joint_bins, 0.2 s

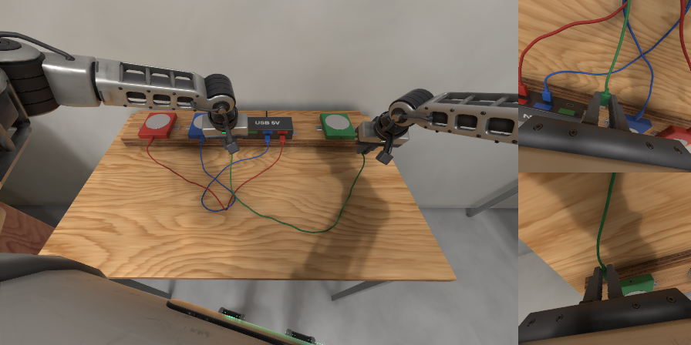R joints 91 27 -119 69 -91 46 -143, 610 -179 72, 34 7 -94, -17 99 1, 10. L joints 87 43 -106 97 -112 69 -100, 510 214 88, 27 9 -96, -32 95 0, 16. Torso joints 463. Base. Head 15 52. Camera 113 19 509, 59 16 -79, 26 -97 0

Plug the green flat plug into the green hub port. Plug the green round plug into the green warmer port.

121 123 134 111 138 126 101 0 124 118 131 113 131 124 112 0 129 128 128 128 128 128
